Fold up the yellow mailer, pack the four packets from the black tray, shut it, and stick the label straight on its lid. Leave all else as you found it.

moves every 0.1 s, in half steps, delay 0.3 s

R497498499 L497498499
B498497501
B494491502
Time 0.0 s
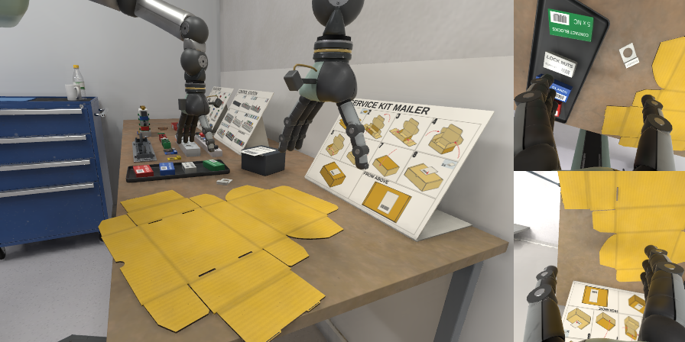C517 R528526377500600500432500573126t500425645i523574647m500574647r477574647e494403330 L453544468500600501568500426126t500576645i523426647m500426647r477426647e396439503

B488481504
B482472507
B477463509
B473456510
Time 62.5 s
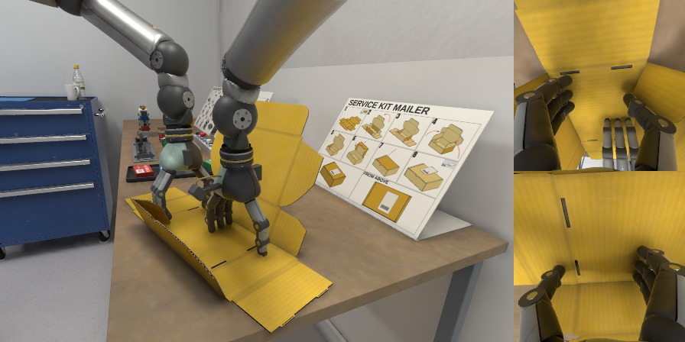C517 R492570378504600505431499572106t500437645i523562646m500561647r477561647e516467315 L460566402507599490585499553077t500547645i523452647m500452647r477453647e396453431

hold
L502500499t500502500
hold
hold
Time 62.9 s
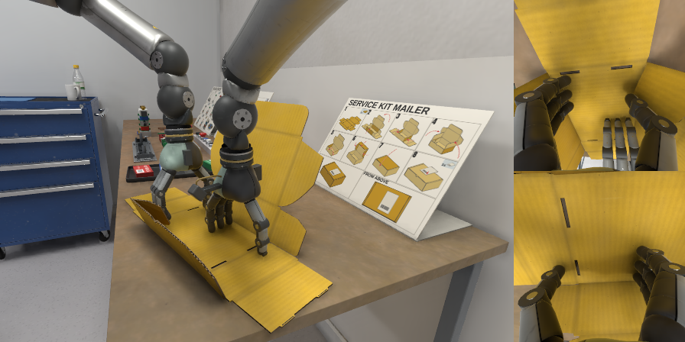C517 R492570378504600505431499572106t500437645i523562646m500561647r477561647e516467315 L460566402507599490585499553081t500549645i523451647m500450647r477452647e396453431

Lt500493500i500510500m500510500r500509500
Lt500482498i500514499m500515499r500514499
Ri500473503 Lt500471495i500519498m500519498r500519498
Rt500514502 Lt500464491i500520497m500520497r500519497
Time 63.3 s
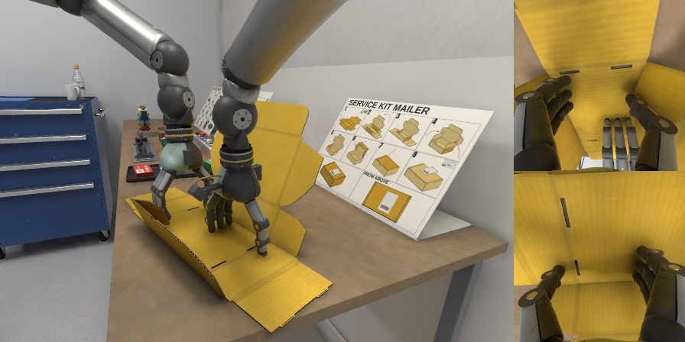C517 R492570378504600505431499572106t500437645i523562646m500561647r477561647e516467315 L460566402507599490585499553082t500550645i523451647m500450647r477451647e396453431

Ri500473503 Lt500476493i500512498m500512498r500512498
Ri500473502 Lt500494499i500502500m500502500r500502500
Lt500510503i500494501m500494501r500494501
L490500510497496499500t500518506i500490502m500490502r500490502
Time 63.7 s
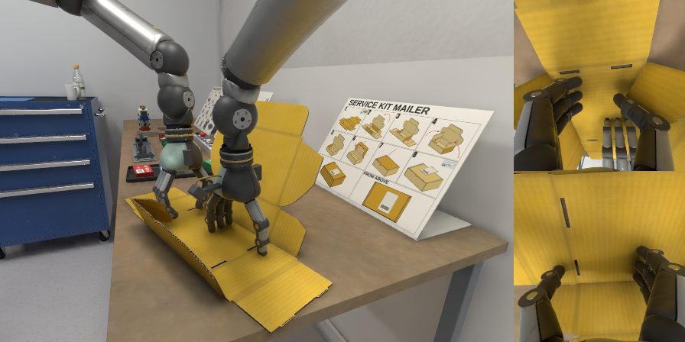C517 R492570378504600505431499572106t500437645i523562647m500561647r477561647e516467315 L460566402507599490585499553038t500525642i523469645m500469645r477470645e396453431

Rt500514502 L477500524494492497500t500521505i500489502m500489502r500489502
L470502533493488495500m500492501r500492501
L468502536492488493500i500496500
L463500541489488492500t500505500
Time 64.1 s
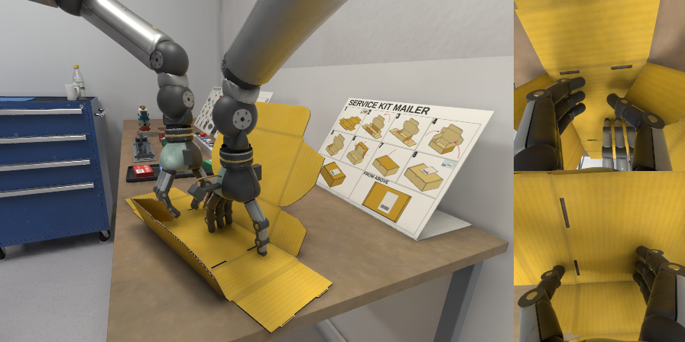C517 R492570378504600505431499572106t500437645i523561647m500561647r477561647e516467315 L459566402508599489584499554036t500523642i523469646m500469645r477470646e395453431

L454498549489484492500t500504500i500499500r500498500
L451496552485474494500t500502500i500501500m500501500r500501500
L454494549483462498500t500504500i500498500m500498500r500498500e423500522
L466488537482452505500r500498500e442502514
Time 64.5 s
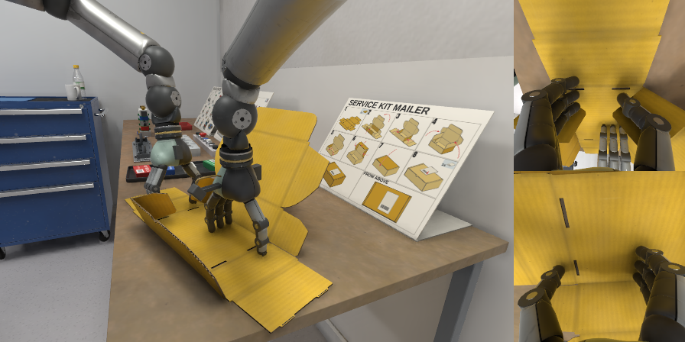C517 R492570378503600505431499572106t500437645i523561647m500561647r477561647e516467315 L452566410514598483579499561057t500537645i523462647m500462647r477462647e382454438

Ri500475502 L480484522484446512500e458508507
L486484517483442514500e468506504
L487484514483442514500
L487482514483442514500
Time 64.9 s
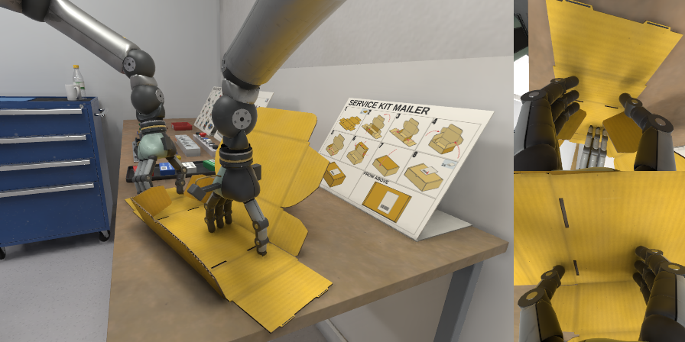C517 R491570378504600505431499572106t500437645i523560646m500561647r477561647e516467314 L442565421520595477560506580062t500540645i523461647m500461647r477461647e365455443

Ri500476503 L484482513481442515500
L485482515481444515500
L485484515481442515500
L487484514483440514500
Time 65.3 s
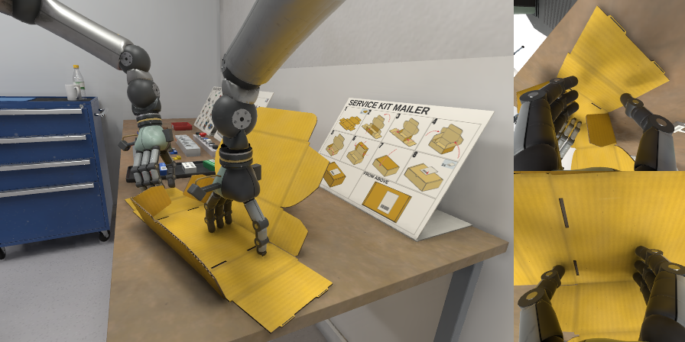C517 R491570378504600505431499572106t500437645i523560646m500561647r477561647e516467315 L439561424522594474519522596064t500542645i523460646m500460647r477460647e358456444

Rt500513502 L487482514483442514500
Ri500476503 L484490516483444514500
L482504517483446514500e471506498
L483526519487460510500
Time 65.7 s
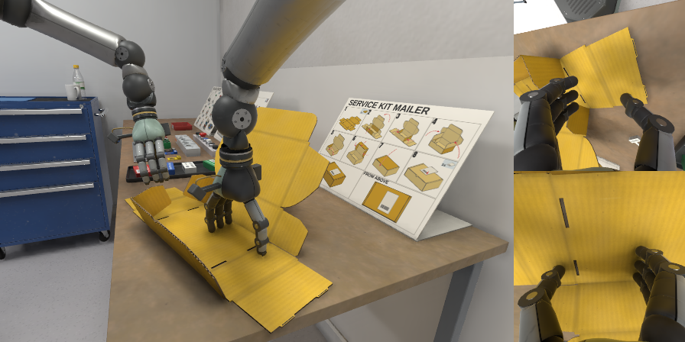C517 R492570378504600505431499572106t500437645i523560647m500561647r477561647e516467315 L435557427525592471474535590064t500542645i523460646m500460647r477460647e350458445

Ri500477503 L485548518495482503500
L489542513498494501500
L496518505
hold
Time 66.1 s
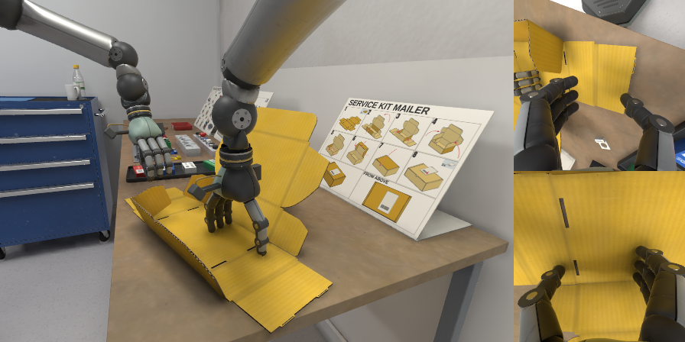C517 R492570378504600505431499572106t500437645i523560647m500561647r477561647e516467314 L431558431528591470440541569064t500542645i523460646m500460647r477460647e344460444

hold
hold
hold
Rt500512503i500478503
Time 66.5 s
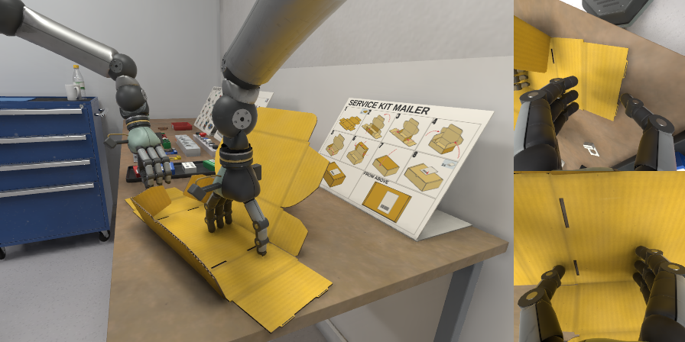C517 R492570378503600505431499572106t500437645i523560647m500561647r477561647e516467314 L430564433528591470438541567064t500542645i523460646m500460647r477460647e344463444

L503498498
hold
Rt500512502
hold
Ri500479503
L503504498
L506516494
L510522490
Ri500479503 L513516486
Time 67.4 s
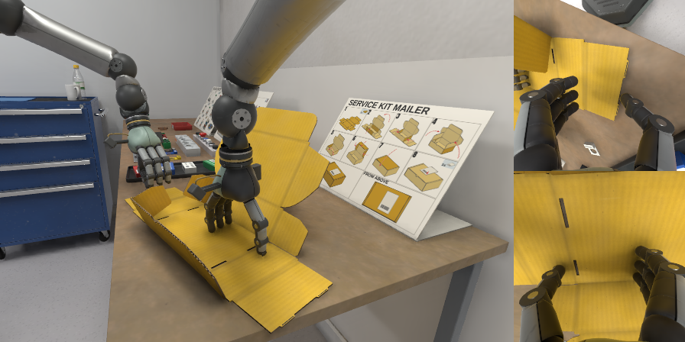C517 R492570378504600505431499572106t500437645i523560647m500561647r477561647e516467315 L430564433528591470438541567064t500542645i523460646m500460647r477460647e344463444

Rt500511502 L514508483
Rt500511501 L514508481
Ri500480503 L516508480
Rt500510501 L519510476
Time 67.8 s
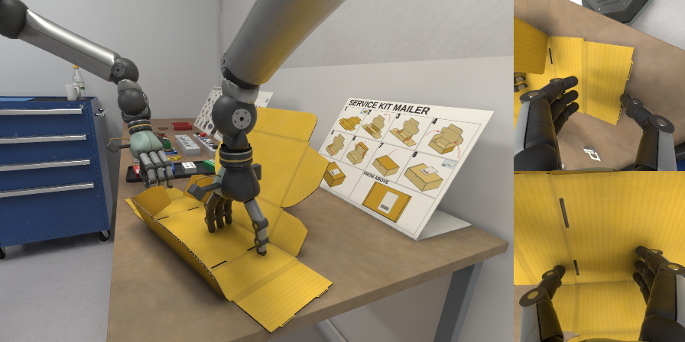C517 R492570378504600505431499572106t500437646i523560647m500561647r477561647e516467315 L431567432528591470438541567063t500541645i523460646m500460647r477460647e346464444

L519506476
L514492481t500495501
Ri500481503 L510478485t500491501
L508466486t500487501
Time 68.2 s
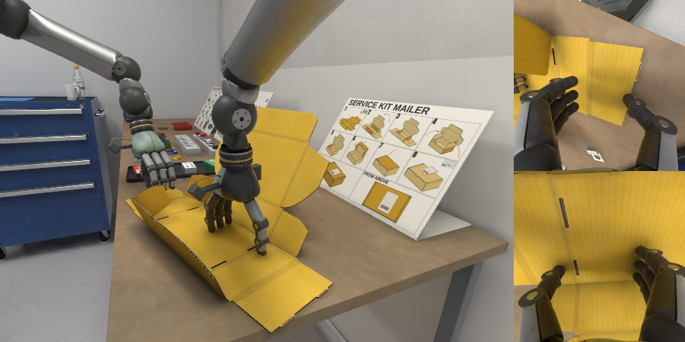C517 R492570378504600505431498572106t500437645i523560647m500561647r477561647e516467314 L433566429527592472437539567069t500547644i523460646m500460647r477460647e348465444

L512460484t500484501
Ri500482503 L516462480t500482501e504482503
L520466475t500480500
L525470470t500478500
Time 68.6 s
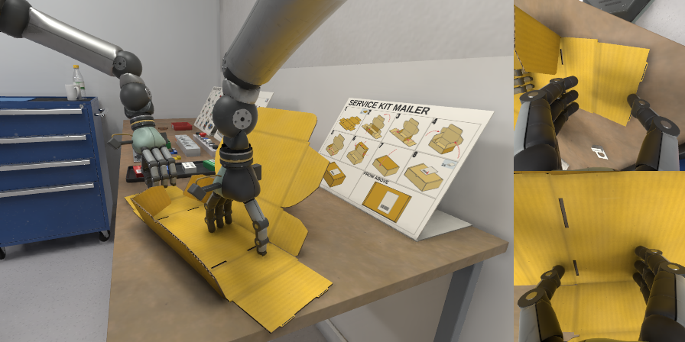C517 R491570378503600505431498572106t500436645i523560647m500561647r477561647e516467314 L435562428527592471437539567075t500552645i523460646m500460647r477460647e348463444

Ri500483503 L527474467496502497500t500477499
L530478463t500475499
Rt500511502 L523488471t500475498
L497502502491502491500t500478498
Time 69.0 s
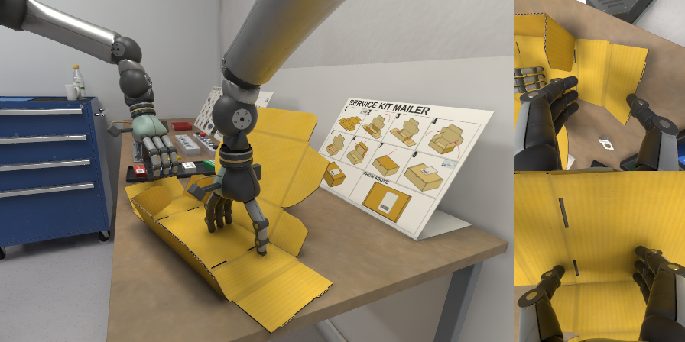C517 R491570378503600505431498572106t500437645i523560647m500561647r477561647e516467314 L437554426527592472437539567073t500551645i523460646m500460647r477460647e349459445

L467516535487500489500
Ri500483503 L452530550484500488500t500496500
L456540545486500487500t500507501
Rt500509502i500483502 L479526523491500491500t500514502
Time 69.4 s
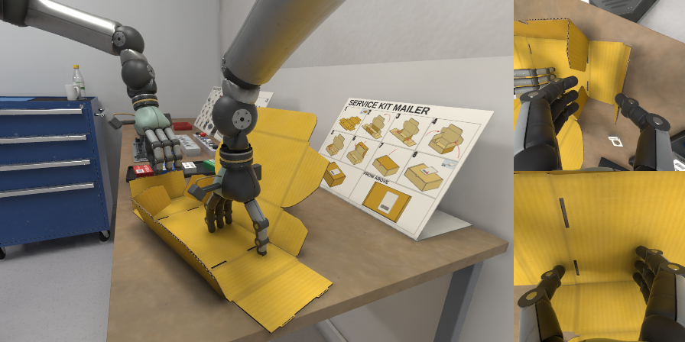C517 R492570378503600505431498572105t500438645i523561647m500561647r477561647e516467314 L439550423528592471439540568052t500530644i523460646m500460647r477460647e349458445

L497508506t500515501
hold
hold
R502500499500500500500
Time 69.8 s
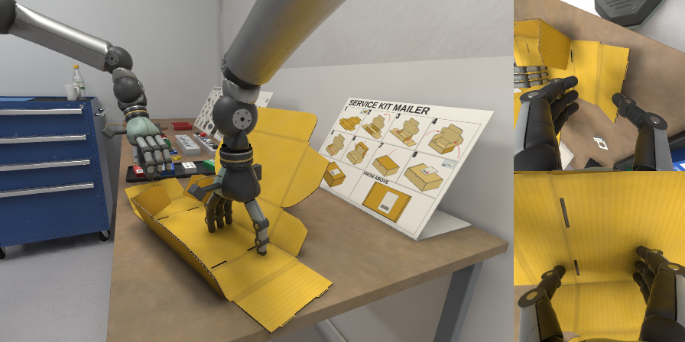C517 R492570378503600505431499572106t500437645i523561647m500561647r477561647e516467314 L431557431534586463442551564053t500531644i523460646m500460647r477460647e339462444

Lt500502500
Rt500505502i500492502
Rt500499500i500504500
Rt500498500i500507500
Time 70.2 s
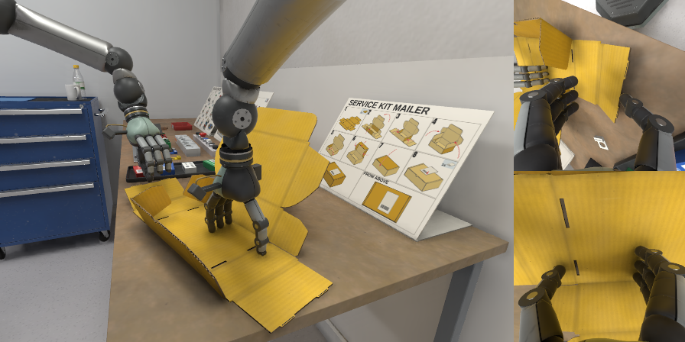C517 R492570378503600505431498572103t500440646i523555648m500561647r477561647e516467314 L431557432535586462442551563063t500541645i523460646m500460647r477460647e339462444

R500508496t500496499i500509499 L499510498496500497500
R498516497t500496499i500510499 L496534500490500490500
R498524497t500496498i500512498 L502542495486500487500
R498532497t500496499i500512498 L516520480490500490500
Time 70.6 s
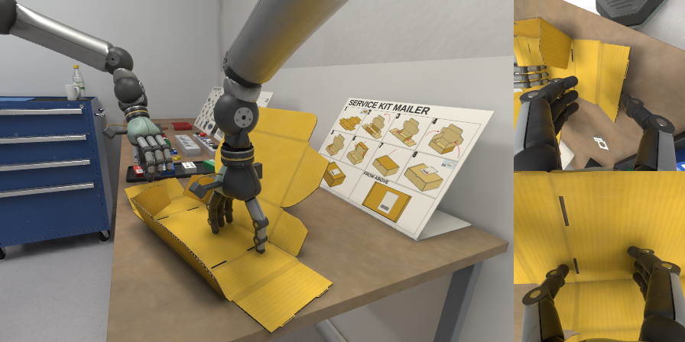C517 R492569379503600505431498572101t500442647i523550648m500561647r477561647e516467314 L431557432535586463442551563064t500542645i523460646m500460647r477460647e339462444

R500536496t500496499i500514498 L529488470493500492500
Ri500516498 L529462470
Rt500497499i500519498 L527450474
Ri500520498 L530448472
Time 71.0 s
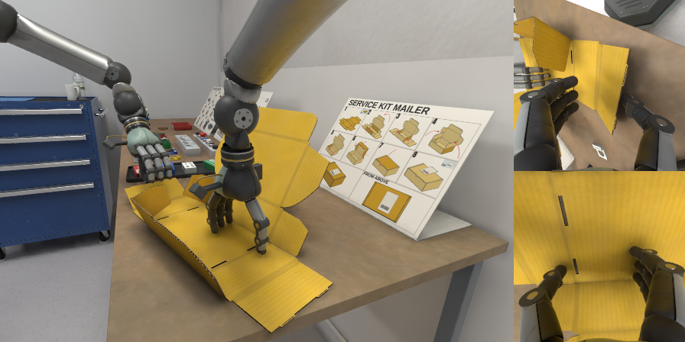C517 R492570379503600505431498572104t500439645i523552647m500561647r477561647e516468314 L432562430541580456446560559064t500542645i523460646m500460647r477460647e339467443

Rt500496500i500522498 L532454466
R499534494i500523497 L534458463
Rt500495501i500522497 L538462461e525486504
Rt500497501i500505499 L540466457t500498500
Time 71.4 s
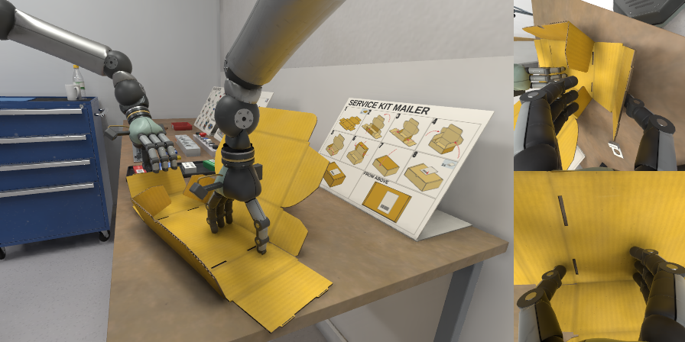C517 R492570379502600505431498572104t500439644i523552646m500561647r477561647e516468315 L438553423542579455447562558065t500543645i523460646m500460647r477460647e339465443

Ri500491502 L544472455
Rt500500501i500486503m500502501 L546478451t500497500
L546486451
Rt500501501i500492502m500503501 L544496452
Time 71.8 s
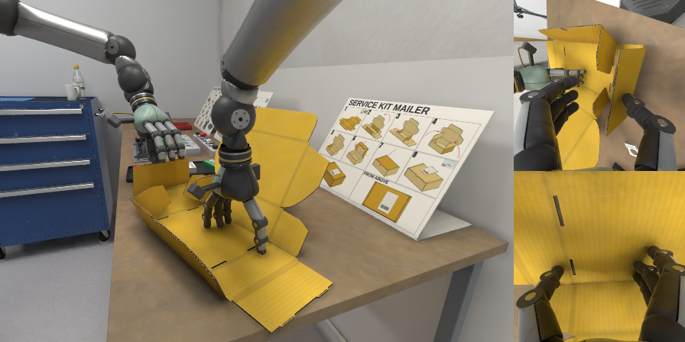C517 R491570380504600505431499572106t500435644i523576644m500559646r477561647e515468316 L446544415542579455447562558066t500544645i523460646m500460647r477460647e344462444

Ri500492502 L543504453498500501500t500498501
Rt500502501i500491501 L543506453
Ri500490501m500504500 L526504472
Rt500502501i500490501 L489494513500500500500e489488504
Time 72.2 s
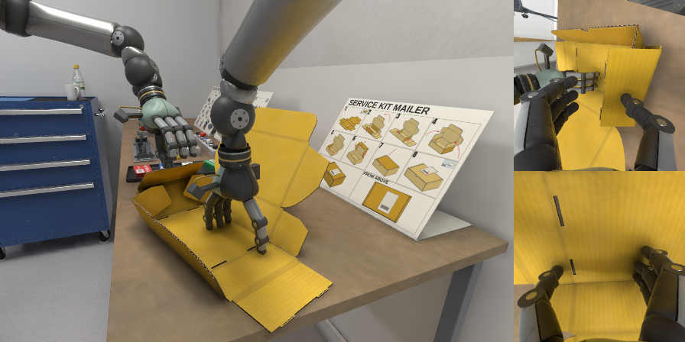C517 R491570380504600505431499572107t500435644i523567646m500559647r477561647e515468316 L455541405542579455447561558064t500541645i523460646m500460647r477460647e353463444

Rt500502501i500491502 L458488548t500501500
Rt500502501i500491502 L446488560t500503500
Rt500503501i500490502m500504500 L446494560
L449496561t500503500
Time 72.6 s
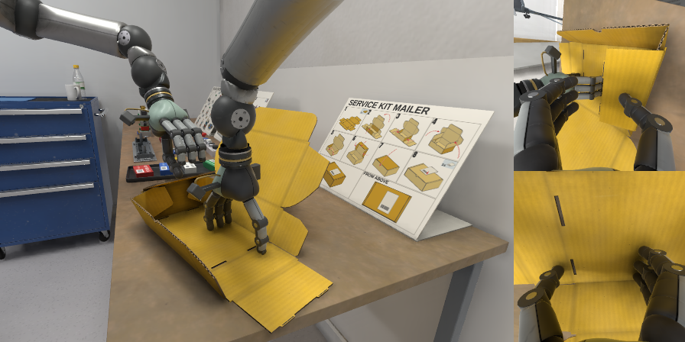C517 R491570379504600505431499572107t500436645i523564645m500560647r477561647e515468316 L459541401541579455447561558061t500539645i523460646m500460647r477460647e357464443

Ri500489503 L460498548
L480500522t500501500
Rt500504502i500488503
Ri500488503
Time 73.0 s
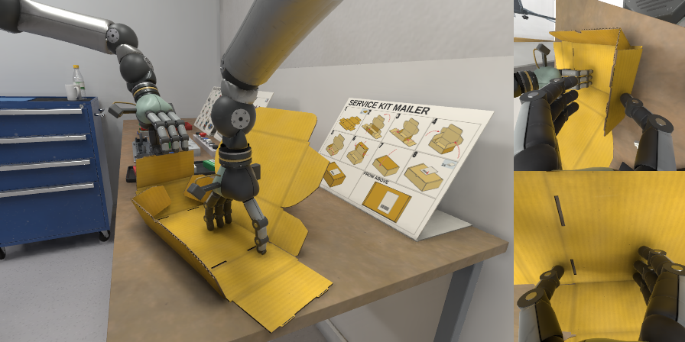C517 R491570379504600505431499572106t500436644i523564645m500560647r477561647e515468316 L447539414542579455447562558064t500542645i523460646m500460647r477460647e344461444

Rt500505502i500487503m500499500
Rm500498500
Rt500506502i500487503m500497500
Ri500486503 L505500497
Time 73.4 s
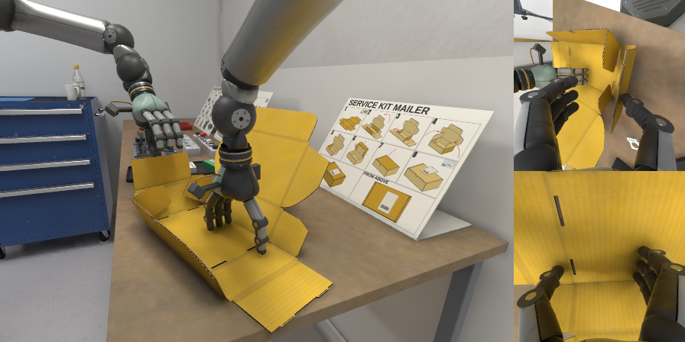C517 R491570380503600504431499572110t500435644i523563646m500564647r477561647e515468316 L444539417542579455447562558065t500542645i523460646m500460647r477460647e341460444

Rt500507502
hold
Rt500508502i500485504 Lt500499500
hold
R505528488t500506502i500488503m500499500 L502498499501500502500t500499499
R503496485t500507501i500490501m500496500r500496500 L499472503516500516500
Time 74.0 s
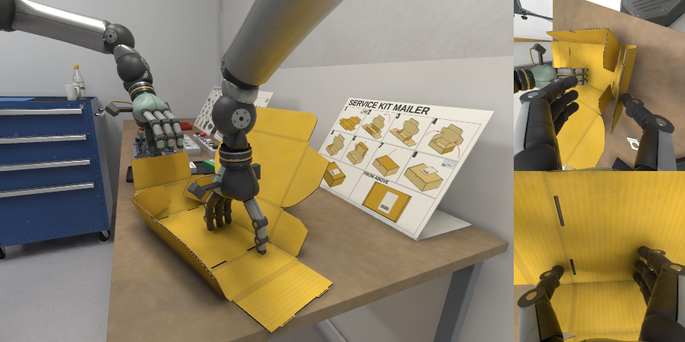C517 R491570380503600504431499572108t500435645i523563646m500561647r477561647e515468316 L444539417542579455447562558065t500542645i523460646m500460647r477460647e342460444

R500456479503502496500t500509501i500488501m500492500r500493500 L498444501535500531500e556428505
R499416478505498497500t500510500i500489500m500490500r500490500e519450476 L520450470545500535500
R497398474503492498500i500491500m500489500r500489500e520422478 L542476431548498533500t500501500
R502420471507474501500t500506500i500490500m500489500r500489500e519432464 L557498413546498529500
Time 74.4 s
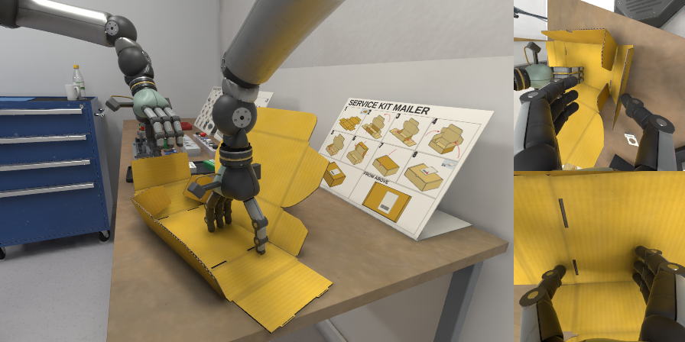C517 R492569378503600504431500572101t500440646i523556647m500559647r477559647e516468315 L444535418535585461442553562064t500541645i523460646m500460647r477460647e343458444

R510448469510454506500t500506500i500491500m500490500r500489500 L561510413542498527500
R515468466511444508500t500507500i500496500m500495500r500496500 L557530427532498521500e665478426
R516476468514442508500t500508500i500497500m500496500r500496500 L548550443521500513500
R515478469514440508500t500500499m500498500 L534566458510500506500
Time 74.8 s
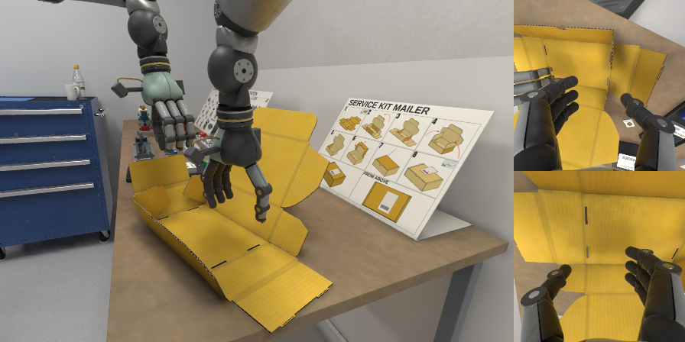C517 R492551373503599510422496562080t500448646i523545647m500546647r477547647e520454308 L453531405514599492434515573064t500542644i523460646m500460647r477460647e372445441

R514480472516440507500t500512499i500491499m500491499r500490499 L525574470501500502500
R513482474520442507500t500499500i500499500m500499500r500498500 L516580480
R518486474523444508500t500502500i500501500 L511578487
R522494474528448509500t500501500i500503500r500503500 L505578493e515546485
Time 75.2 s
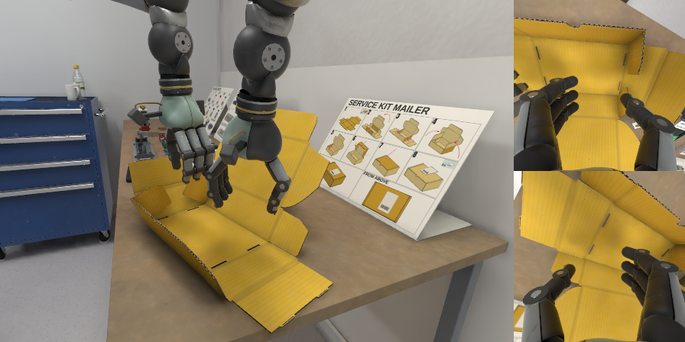C517 R496545366491598518403487522070t500453645i523541647m500541647r477542647e524451290 L463543393505600506432499574064t500542644i523460646m500460647r477460647e400445428

R525498475535450513500 L500578496e514546483
R525502475539452513500 L497566499e506538490
R528504477542456513500 L497552499e504534491
R534516474540456514500 L496542500
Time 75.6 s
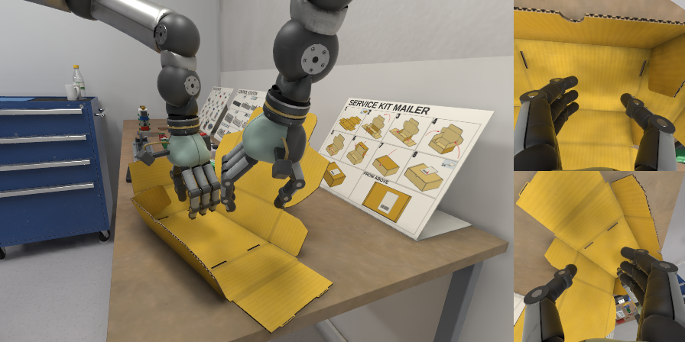C517 R500543361475592530404480479065t500456645i523540647m500540647r477540647e524452272 L466561391505600505432500574064t500542644i523460646m500460647r477460647e405456423

R547526474539458513500 L497534502
R558550472528470509500 L495530503
R564568480514484504500 L495530503t500500501i500498502
R566570504504494503500
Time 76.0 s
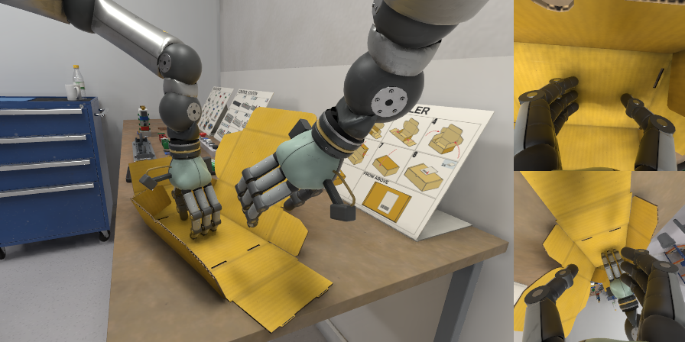C517 R507545355453577543420484442064t500458645i523540647m500540647r477540647e522455259 L466570390506600504433501574064t500542644i523461645m500460646r477460647e406463421

R561562528 Li500497503
R535546547 Li500496503
R504532557 Lt500499502
R473522554 Li500495504m500498501
